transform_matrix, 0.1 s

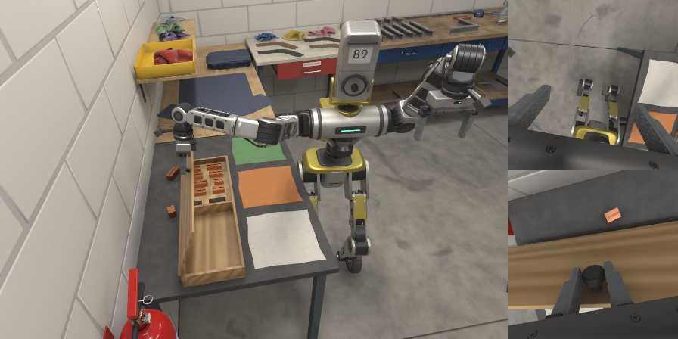R 260 -636 1072, 18 -15 -97, -97 -21 -15, 30. L 443 139 1288, 0 0 -100, 0 -100 0, 110. Base. Camera 1197 -352 1793, -78 -2 -62, 1 100 -5
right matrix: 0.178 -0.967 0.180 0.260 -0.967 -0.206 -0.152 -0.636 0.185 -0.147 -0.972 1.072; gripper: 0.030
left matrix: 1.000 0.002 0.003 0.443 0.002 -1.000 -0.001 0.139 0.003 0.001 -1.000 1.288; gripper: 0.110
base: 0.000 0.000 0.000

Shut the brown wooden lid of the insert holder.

right matrix: 0.196 -0.965 0.176 0.256 -0.961 -0.224 -0.159 -0.609 0.193 -0.138 -0.971 1.063; gripper: 0.024
left matrix: 1.000 0.002 0.002 0.444 0.002 -1.000 -0.001 0.139 0.002 0.001 -1.000 1.287
